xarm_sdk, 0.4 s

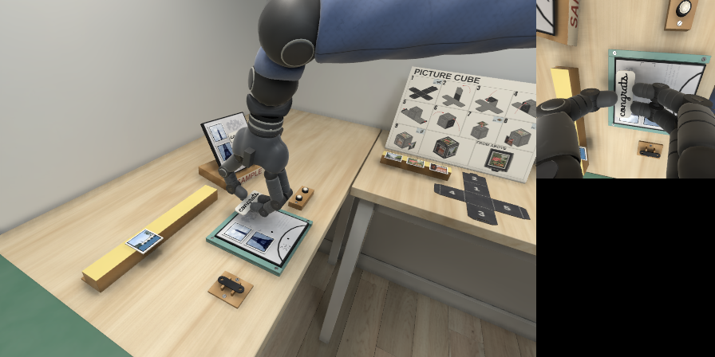R 619 -690 53, 12 -9 -99, -94 30 -14, 19, tips 0 -23 158, 15 18 160, -15 18 160. Base. Camera 517 -213 415, 12 -84 -52, -98 -18 7
arm.set_servo_cartesian([619.0, -690.2, 53.4, -171.7, -2.7, -108.2])
arm.set_gripper_position(104)
arm.move_thumb(0.0, -22.9, 158.1)
arm.move_index(15.2, 18.2, 159.9)
arm.move_middle(-15.2, 18.2, 160.0)
base.move(0.0, 0.0, 0.0)

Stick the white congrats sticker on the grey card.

arm.set_servo_cartesian([589.2, -690.3, 36.2, -180.8, 0.7, -108.0])
arm.set_gripper_position(21)
arm.move_thumb(0.0, -18.4, 155.8)
arm.move_index(15.2, 15.2, 158.9)
arm.move_middle(-15.2, 13.8, 158.0)
base.move(-0.2, -0.1, 0.0)
